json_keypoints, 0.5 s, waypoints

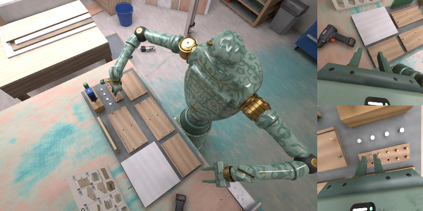R 486 -468 88, 26 -2 -97, -8 -100 0, 20. L 407 324 246, 49 -41 -77, -64 -77 1, 45. Base. Camera 665 216 1183, -30 -33 -89, -78 62 4
{"right": {"points": [454.5, -465.5, 203.6, 487.2, -448.4, 87.7, 483.9, -488.4, 87.8]}, "left": {"points": [348.1, 373.2, 338.3, 385.9, 298.8, 246.3, 427.4, 348.3, 246.0]}, "base": [0.0, 0.0, 0.000]}

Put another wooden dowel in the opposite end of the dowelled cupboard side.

{"right": {"points": [454.7, -464.8, 166.2, 487.4, -447.7, 50.3, 484.1, -487.7, 50.4]}, "left": {"points": [348.3, 373.2, 338.2, 386.1, 298.7, 246.2, 427.5, 348.2, 245.8]}, "base": [-0.1, -0.2, 0.000]}
